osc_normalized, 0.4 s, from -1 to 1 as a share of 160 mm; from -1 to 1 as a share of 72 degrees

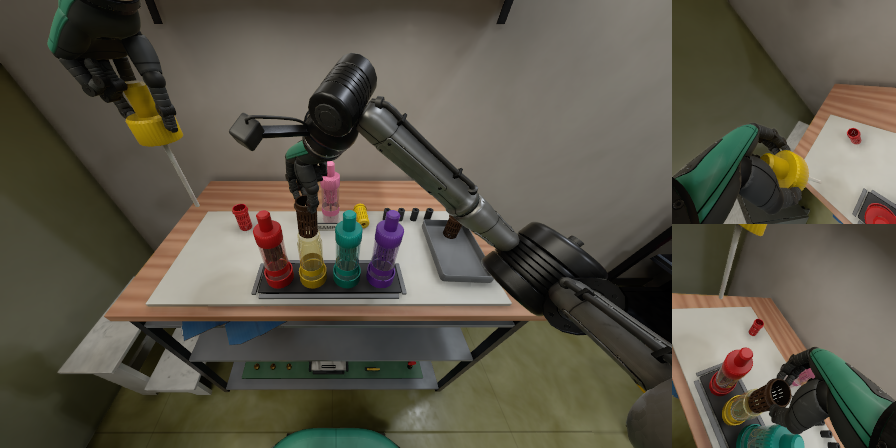R 466 58 272, 1 1 -100, 88 48 2, 35, tips 15 22 124, 24 71 125, 6 72 126, -10 41 58, -21 40 53. L 463 265 419, 0 -1 -100, -46 -89 1, 50, tips 15 -13 124, 24 -77 125, 6 -79 125, -11 -43 56, -22 -42 51. Base. Head 0 38. Camera 118 0 521, 75 0 -67, 0 -100 0

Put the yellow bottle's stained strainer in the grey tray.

[0.002, -0.001, 0.105, 0.000, 0.000, -0.008, 0.59, 0.000, 0.000, 0.000, 0.000, 0.000, 0.000, 0.000, 0.000, 0.000, 0.001, 0.004, -0.008, -0.003, 0.006, -0.004, 0.000, 0.000, 0.000, 0.000, 0.000, 0.000, 0.27, -0.014, -0.002, 0.001, -0.001, 0.008, -0.001, 0.000, 0.000, 0.000, 0.000, 0.000, 0.000, 0.000, 0.000, 0.000, 0.000, 0.000, 0.000, 0.000, 0.000]
